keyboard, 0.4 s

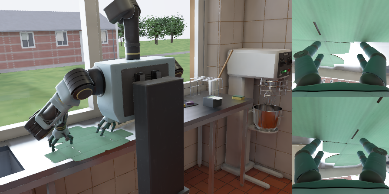R -289 598 1580, -42 90 12, -48 -10 -87, 93, tips 18 -55 131, 19 54 131, -19 54 131, -19 -54 131. L -515 598 1388, -21 90 39, -76 10 -64, 93, tips 18 55 131, 19 -54 131, -19 -54 131, -19 54 131. Base. Camera 1553, -1 24 97, 100 4 0

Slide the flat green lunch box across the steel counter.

R> d45 s51 e3 L> d37 s40 e3
